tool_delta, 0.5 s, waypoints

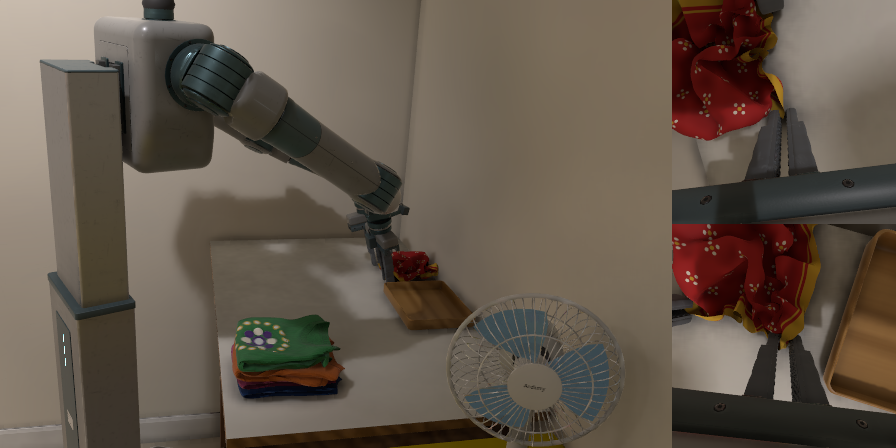R 194 740 1754, 22 96 19, 36 10 -93, 15. L 169 741 1888, 25 97 -2, -95 24 -21, 8. Base. Camera 1539, 2 32 95, 100 -5 0

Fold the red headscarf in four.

R500500500500500500495 L501499500500499500503 B500500500
